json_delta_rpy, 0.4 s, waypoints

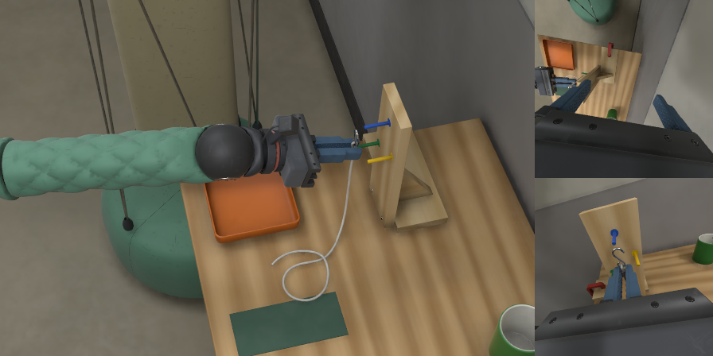R 584 250 195, -5 96 -26, 100 6 1, 8. L 458 448 434, 0 0 -100, 0 100 0, 110. Camera 1399 0 1324, -57 8 -82, 16 99 -2

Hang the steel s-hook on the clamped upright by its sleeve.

{"right": {"position": {"x": 22.4, "y": 2.4, "z": -37.3}, "rotation": {"roll": 0.0, "pitch": 0.8, "yaw": 0.0}, "grip": 0.00}, "left": {"position": {"x": 0.4, "y": 0.4, "z": -0.3}}}
